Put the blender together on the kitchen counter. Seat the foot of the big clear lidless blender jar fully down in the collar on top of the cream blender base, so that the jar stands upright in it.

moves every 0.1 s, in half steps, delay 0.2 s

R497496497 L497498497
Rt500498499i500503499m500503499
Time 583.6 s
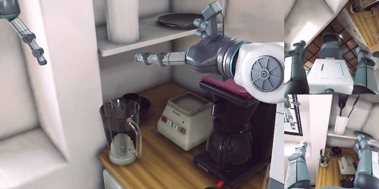C527 R513540383448507585582477552126t500425646i512574647m488574647e547627315 L424550395500600500599500486126t500575645i512426647m488426647e339526373

Rt500490494i500510495m500510495
Rt500481487i500520488m500520488
Rt500477483i500524484m500524484
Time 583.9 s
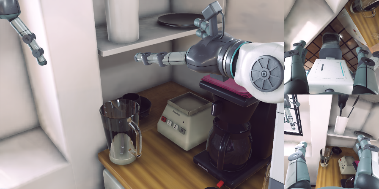C527 R513540383448507585582477552126t500424645i512575646m488575646e547627315 L424550395500600500599500486126t500575645i512426647m488426647e339526373

Rt500482485i500520486m500520486
hold
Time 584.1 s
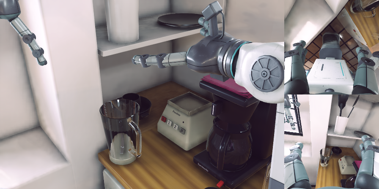C527 R513540383448507585582477552126t500412638i512586640m488586640e547627315 L424550395500600500599500486126t500575645i512426647m488426647e339526373

hold
hold
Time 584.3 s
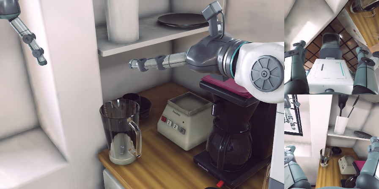C527 R513540383448507585582477552126t500401628i512599631m488599631e547627315 L424550395500600500599500486126t500575645i512426647m488426647e339526373

hold
R496498499
R498498499498500499500
R499500502496502499500e507494486
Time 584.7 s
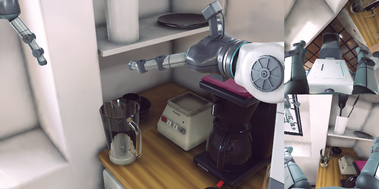C527 R513540383448507585582477552126t500399626i512602629m488602629e547627315 L424550395500600500599500486126t500575645i512426647m488426647e339526373

R500502506494504500500e513488475
R501506509491506501500e517484466
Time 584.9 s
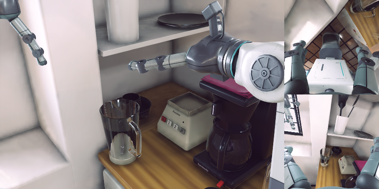C527 R513540384448508585582478552126t500399626i512602629m488602629e547627315 L424550395500600500599500486126t500575645i512426647m488426647e339526373

R504508512487506500500e523476462
R505510517485508499500e525466456
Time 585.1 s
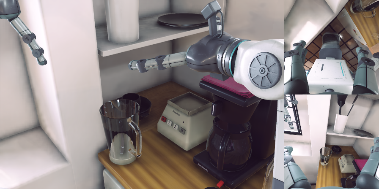C527 R513541385449510586583479551126t500399626i512602629m488602629e549626312 L424550395500600500599500486126t500575645i512426647m488426647e339526373

R501512520484508498500e527458450
R498516523482508497500e526448448
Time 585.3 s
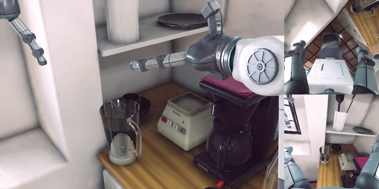C527 R514543386452514586584482550126t500399626i512602629m488602629e551623308 L424550395500600500599500486126t500575645i512426647m488426647e339526373

R496518528482510497500e526440448
R494520534480510497500e526428448
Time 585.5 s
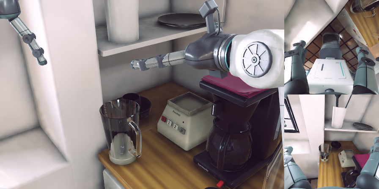C527 R515544389454520587586484549126t500399626i512602629m488602629e554619303 L425550395500600500599500486126t500575645i512426647m488426647e339526373

R491524537478510496500e522420457 L496498499
R485526539476510495500e518410462
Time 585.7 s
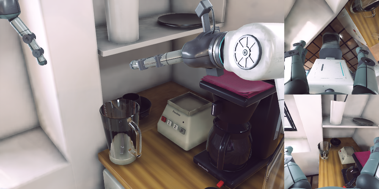C527 R515547392458527587587487547126t500399626i512602629m488602629e557612297 L424550395500600500599500486126t500575645i512426647m488426647e339526373

R480530544476510495500e514402469
R474536546478508496500e508398479
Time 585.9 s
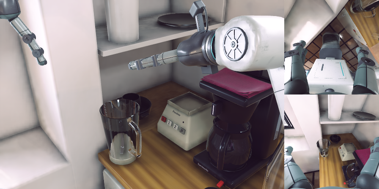C527 R514550397461535585589490545126t500399626i512602629m488602629e559604292 L424550395500600500599500486126t500575645i512426647m488426647e339526373

R467542548479508494500e501402496
R462546550477506494500
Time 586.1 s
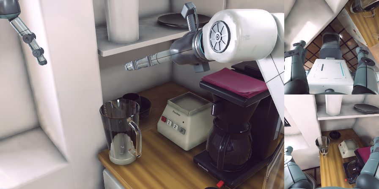C527 R512554402465543583590492542126t500399626i512602629m488602629e561593289 L424550395500600500599500486126t500575645i512426647m488426647e339526373

R460552551477506494500
R456554550479506494500e484404530
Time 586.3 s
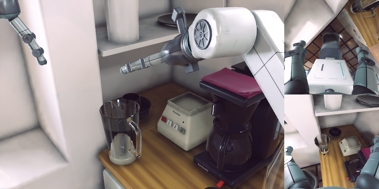C527 R509559407468550580591494541126t500399626i512602629m488602629e561583288 L424550395500600500599500486126t500575645i512426647m488426647e339526373

R451562546479504494500
R448564543481502495500
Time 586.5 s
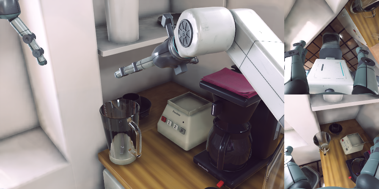C527 R505565413470558576592495539126t500399626i512602629m488602629e560572290 L424550395500600500599500486126t500575645i512426647m488426647e339526373

R449562539482502496500
R450562532484500496500
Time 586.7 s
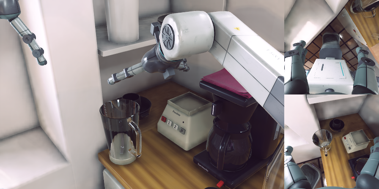C527 R500573418473564571592497538126t500399626i512602629m488602629e558562294 L424550395500600500599500486126t500575645i512426647m488426647e339526373

R452560527486500497500
R456554520488500498500
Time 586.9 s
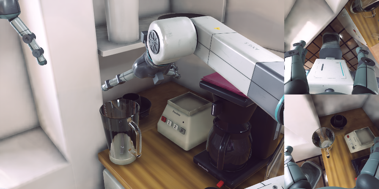C527 R495580422474569567592498538126t500399626i512602629m488602629e555554299 L424550395500600500599500486126t500575645i512426647m488426647e339526373

R460548517488500498500
R465540513490500498500
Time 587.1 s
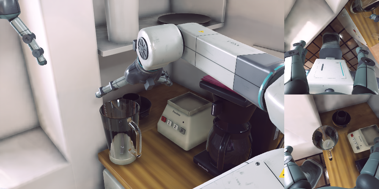C527 R490587425475573564592499538126t500399626i512602629m488602629e552548304 L424550395500600500599500486126t500575645i512426647m488426647e339526373

R471532509494498498500
R477522504496498499500
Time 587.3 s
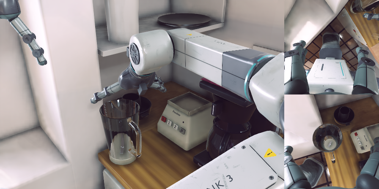C527 R486592427475576560592500538126t500399626i512602629m488602629e549545309 L424550395500600500599500486126t500575645i512426647m488426647e339526373

R487512500
R494502498
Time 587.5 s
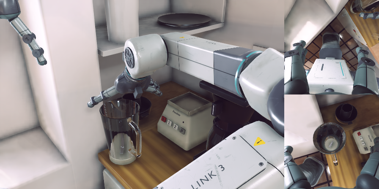C527 R483595428475577558592500539126t500399626i512602629m488602629e547543313 L424550395500600500599500486126t500575645i512426647m488426647e339526373

hold
hold
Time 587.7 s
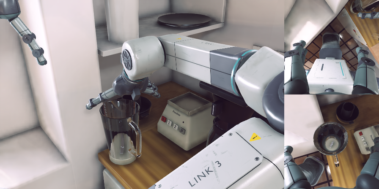C527 R483597428475578558592500539126t500399626i512602629m488602629e546542314 L424550395500600500599500486126t500575645i512426647m488426647e339526373

hold
hold
hold
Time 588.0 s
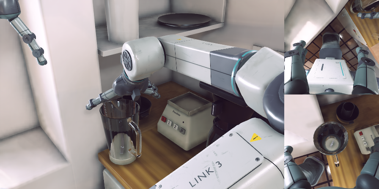C527 R483597428475578558592500539126t500399626i512602629m488602629e546542314 L424550395500600500599500486126t500575645i512426647m488426647e339526373

R497494497
R495492496
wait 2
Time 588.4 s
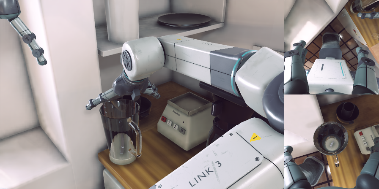C527 R483597428475578558592500539126t500399626i512602629m488602629e546542314 L424550395500600500599500486126t500575645i512426647m488426647e339526373

hold
R494512504t500504504i500495503m500495503
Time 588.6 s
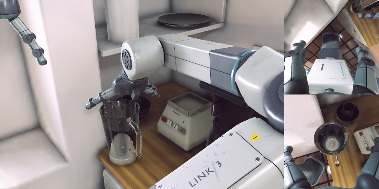C527 R482596428475578558592500539126t500399626i512602629m488602629e546542314 L424550395500600500599500486126t500575645i512426647m488426647e339526373

R490530511t500510509i500489507m500489507
R487544517t500512510i500487508m500487508
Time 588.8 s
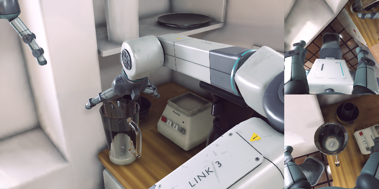C527 R482596428475578558592500539126t500399626i512602629m488602629e546542314 L424550395500600500599500486126t500575645i512426647m488426647e339526373

R486550520t500512509i500488508m500488508
R489548519t500511508i500489507m500489507
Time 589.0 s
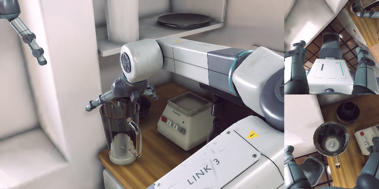C527 R482599429475578558592500539126t500402629i512597632m488597632e546542316 L424550395500600500599500486126t500575645i512426647m488426647e339526373

R490538515t500510507i500488508m500488508
R493526508t500506504i500496503m500496503
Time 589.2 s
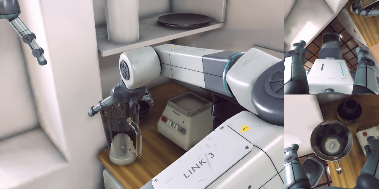C527 R480605431475578558592500539126t500410635i512590637m488590637e544542319 L424550395500600500599500486126t500575645i512426647m488426647e339526373

R494516504t500506503i500493503m500493503
R496506500t500499500i500498501m500498501
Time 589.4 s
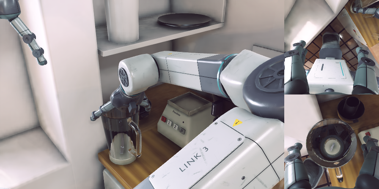C527 R480610433475578558592500539126t500416640i512583641m488583641e543542322 L424550395500600500599500486126t500575645i512426647m488426647e339526373

Rt500502501i500496502m500496502
Rt500502502
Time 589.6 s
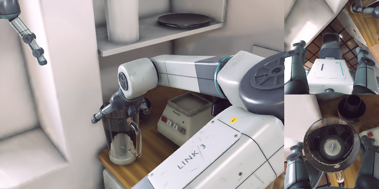C527 R479612434475578558592500539126t500419642i512580643m488580643e543542323 L424550395500600500599500486126t500575645i512426647m488426647e339526373

Rt500510504i500493503m500493503
Rt500524508i500482506m500482506
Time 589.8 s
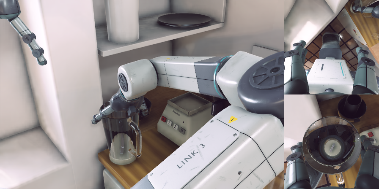C527 R479612434475578558592500539126t500419642i512579644m488579644e543542324 L424550395500600500599500486126t500575645i512426647m488426647e339526373

Rt500502502i500498502m500498502
Rt500493497i500499500m500497500
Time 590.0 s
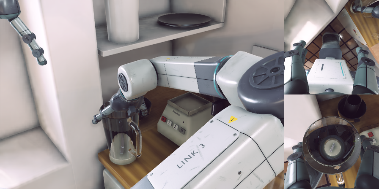C527 R479612434475578558592500539126t500423644i512576645m488576645e543542324 L424550395500600500599500486126t500575645i512426647m488426647e339526373

Rm500500498
Ri500501500m500498499
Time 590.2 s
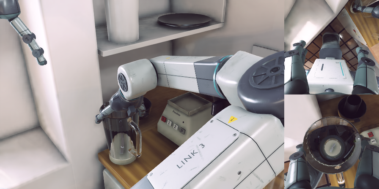C527 R479612434475578558592500539123t500430647i512573646m488567648e543542324 L424550395500600500599500486126t500575645i512426647m488426647e339526373

Rm500497499
Rm500496500
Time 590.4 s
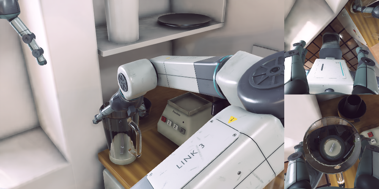C527 R479612434475578558592500539126t500423644i512573646m488568647e543542324 L424550395500600500599500486126t500575645i512426647m488426647e339526373

Rm500495500
Rm500495500
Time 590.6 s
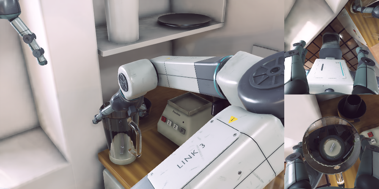C527 R479612434475578558592500539126t500422643i512576646m488566647e543542324 L425550395500600499599500486126t500575645i512426647m488426647e339526373

Rt500516506i500489504m500491502
Rt500532508i500478506m500480503
Rt500545506i500467506m500469502
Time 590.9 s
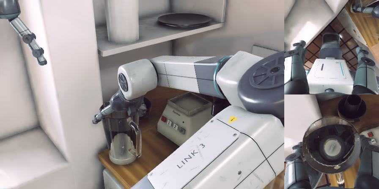C527 R479612434475578558592500539126t500422643i512576646m488564646e543542324 L424550395500600500599500486126t500575645i512426647m488426647e339526373

Ri500468506m500465502
Rt500534503i500469506m500463501
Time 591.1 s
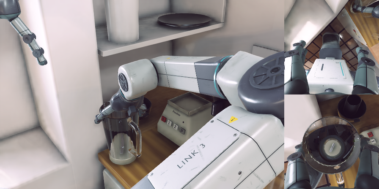C527 R479612434475578558592500539120t500430647i512572647m488563647e543542324 L425550395500600500599500486126t500575645i512426647m488426647e339526373

Rt500532503
hold
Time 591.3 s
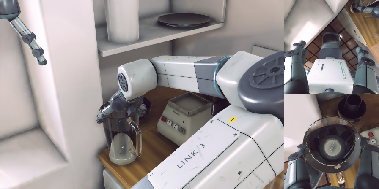C527 R479612434475578558592500539114t500436647i512569647m488564647e543542324 L424550395500600500599500486126t500575645i512426647m488426647e339526373

hold
hold
R500482500
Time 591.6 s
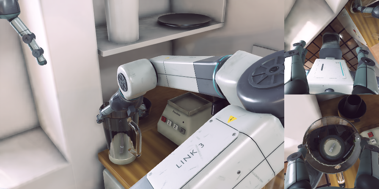C527 R479612434475578558592500539114t500435647i512569647m488563647e543542324 L424550395500600500599500486126t500575645i512426647m488426647e339526373

R504464501500502500500
R509434503500504500500
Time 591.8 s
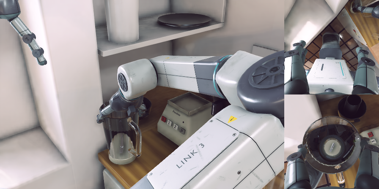C527 R479612434475578558592500539114t500435647i512569647m488563647e543542324 L424550395500600500599500486126t500575645i512426647m488426647e339526373

R516412502500508500500
R526396503501516498500t500536500i500471503m500465499e496482482
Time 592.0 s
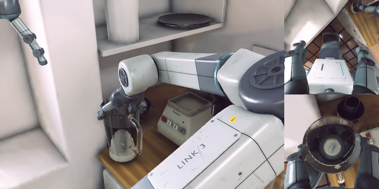C527 R480608435476578558592500538110t500436648i512567648m488560648e543542323 L425550395500600499599500486126t500575645i512426647m488426647e339526373

R537394503501522498500e492478482
R554400505500526500500e491476479
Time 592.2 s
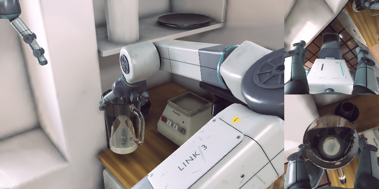C527 R482599435478578559594500535110t500436648i512566649m488559648e543540321 L425550395500600499599500486126t500575645i512426647m488426647e339526373

R564412505500528500500
R579424506501530498500
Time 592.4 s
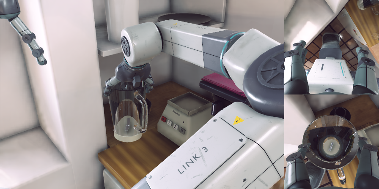C527 R487589436483578560596500527109t500435647i512564649m488559648e542538319 L424550395500600500599500486126t500575645i512426647m488426647e339526373

R586436509501532498500
R589446520500532500500
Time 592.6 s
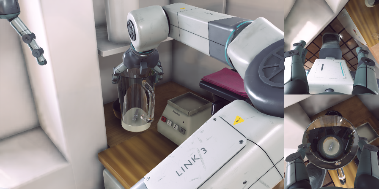C527 R495580437490578562599500516109t500435647i512564649m488558648e541535316 L424550395500600500599500486126t500575645i512426647m488426647e339526373

R586454534500530500500
R582468554501530498500
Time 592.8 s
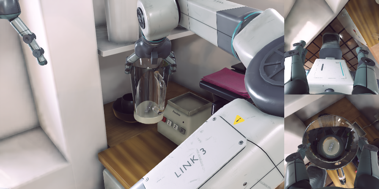C527 R505575438497578563600500505109t500435647i512564649m488558648e541534314 L425550395500600500599500486126t500575645i512426647m488426647e339526373

R572480570501528498500
R566490576501526498500
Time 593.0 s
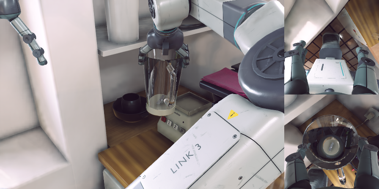C527 R515571443503578562600500494109t500435647i512564649m488558648e539532315 L425550395500600500599500486126t500575645i512426647m488426647e339526373

R560496574501522498500e480522576
R553502558503514499500
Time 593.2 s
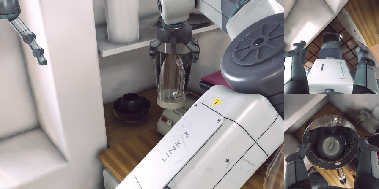C527 R523570451510578561599500484109t500435647i512564649m488558648e536531320 L424550395500600500599500486126t500575645i512426647m488426647e339526373

R549506540502506501500
R538504525i500474503
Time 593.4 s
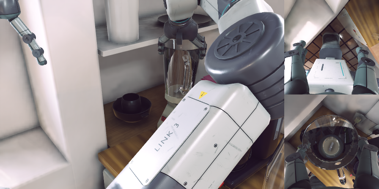C527 R529570459515578560597500477109t500435647i512564649m488558648e533532328 L424550396500600500599500486126t500575645i512426647m488426647e339526373

R523502513
R507498505
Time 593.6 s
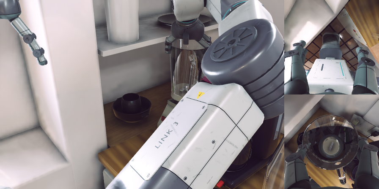C527 R535572463515578560597500476109t500435647i512564649m488558648e533535332 L425550395500600499599500486126t500575645i512426647m488426647e339526373

hold
hold
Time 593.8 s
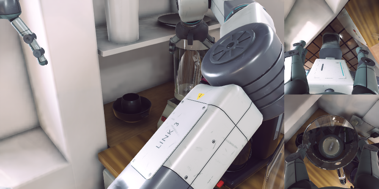C527 R537573464515578561597500476109t500435647i512564649m488558648e533537334 L425550395500600500599500486126t500575645i512426647m488426647e339526373

hold
R496500492501502498500
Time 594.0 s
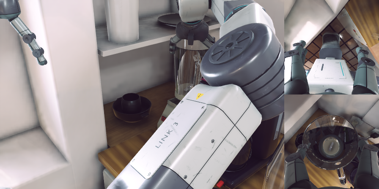C527 R537572465515578561597500476109t500435647i512564649m488558648e533537335 L424550395500600500599500486126t500575645i512426647m488426647e339526373

R495506490500502496500
R496506488498500495500
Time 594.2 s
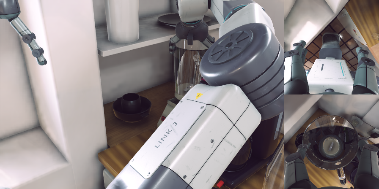C527 R537573465515578561597500476109t500435647i512564649m488558648e533537335 L424550395500600500599500486126t500575645i512426647m488426647e339526373

R495506490
R495510492499500497500
